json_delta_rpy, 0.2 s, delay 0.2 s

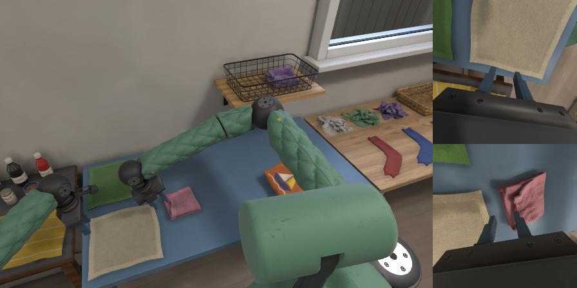R 659 157 843, 1 -34 -94, 4 -94 34, 37. L 630 419 883, 0 -14 -99, -100 5 0, 39. Base. Camera -73 221 1714, 71 -29 -64, -39 -92 -1

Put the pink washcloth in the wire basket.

{"right": {"position": {"x": 2.2, "y": -19.6, "z": 9.6}, "rotation": {"roll": 4.3, "pitch": 0.1, "yaw": 0.0}, "grip": 0.38}}
